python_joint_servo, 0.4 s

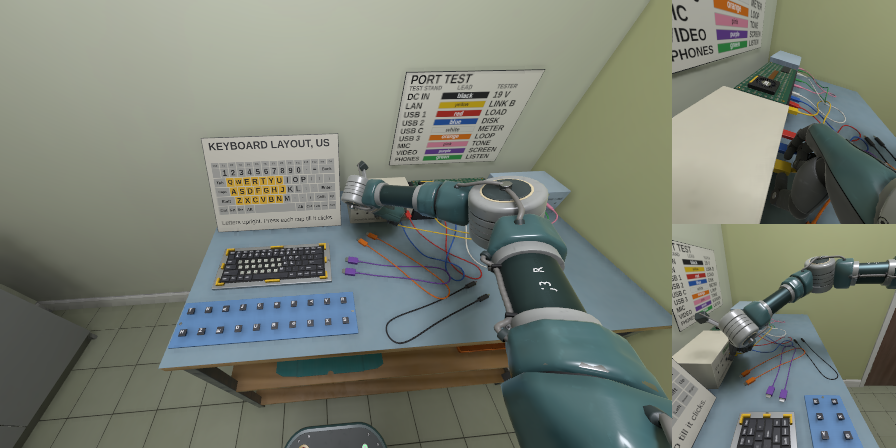R joints 88 25 -111 71 -125 93 -25, 679 -224 44, 37 -12 -92, -11 -99 8, 10, tips 17 29 107, 17 65 108, 6 44 73, -10 41 63, -21 38 58. Torso joints 665. Base. Head -4 45. Camera 136 -9 568, 70 -5 -71, -7 -100 0
arm.servo_j([1.536, 0.434, -1.943, 1.231, -2.181, 1.621, -0.435])
arm.gripper.move(0.010)
arm.move_thumb(0.017, 0.029, 0.107)
arm.move_index(0.017, 0.065, 0.108)
arm.move_middle(0.006, 0.044, 0.073)
arm.move_ring(-0.010, 0.041, 0.063)
arm.move_little(-0.021, 0.038, 0.058)
torso.move(0.665)
base.move(0.000, 0.000, 0.000)
head.move(-0.070, 0.786)

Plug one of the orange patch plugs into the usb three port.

arm.servo_j([1.614, 0.593, -1.932, 1.538, -2.230, 1.624, -0.349])
arm.move_thumb(0.017, 0.029, 0.106)
arm.move_index(0.017, 0.064, 0.108)
arm.move_middle(0.006, 0.043, 0.074)
arm.move_ring(-0.010, 0.041, 0.065)
arm.move_little(-0.021, 0.040, 0.060)
